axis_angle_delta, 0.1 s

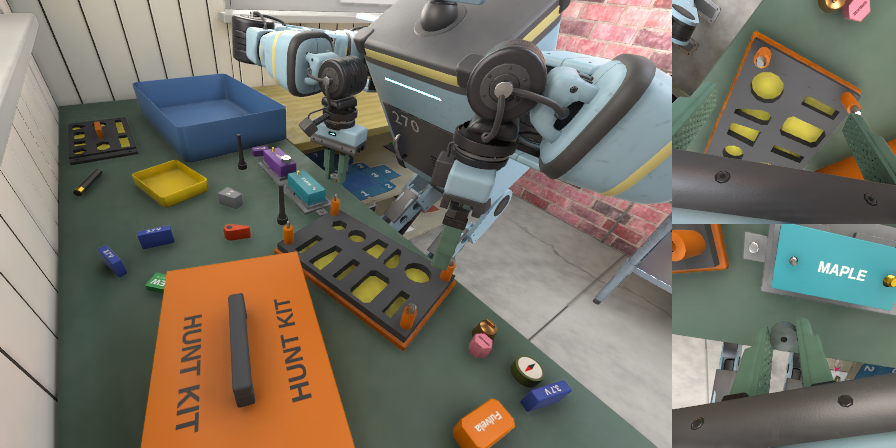R 357 -10 63, 0 0 -100, 40 -92 0, 22. L 382 314 138, -1 1 -100, 87 49 0, 110. Base. Camera 728 496 419, -48 -62 -62, -83 56 7

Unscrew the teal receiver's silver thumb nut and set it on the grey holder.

right position: -1.1 -0.1 -1.7; rotation: 0.00 0.00 -1.00 20.3; gripper: 1.2
left position: 0.0 0.0 0.0
